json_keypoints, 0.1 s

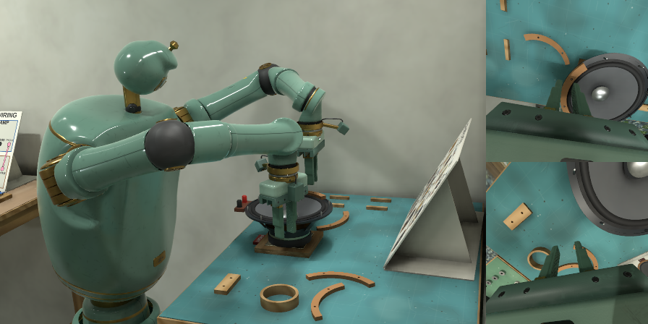R 527 -47 111, -1 0 -100, 38 93 -1, 30. L 511 222 145, 0 0 -100, 0 -100 0, 20. Base. Camera 939 -1210 616, -38 88 -27, 92 38 -7
{"right": {"points": [527.7, -46.4, 230.9, 517.2, -70.1, 111.1, 535.9, -23.7, 110.7]}, "left": {"points": [511.1, 222.8, 265.3, 511.0, 202.5, 145.4, 510.9, 242.2, 145.2]}, "base": [0.0, 0.0, 0.000]}

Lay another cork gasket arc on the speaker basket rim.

{"right": {"points": [566.4, -40.7, 201.4, 565.6, -65.5, 81.4, 567.4, -15.5, 81.4]}, "left": {"points": [548.2, 224.6, 277.8, 548.3, 204.3, 157.9, 548.2, 244.0, 157.7]}}
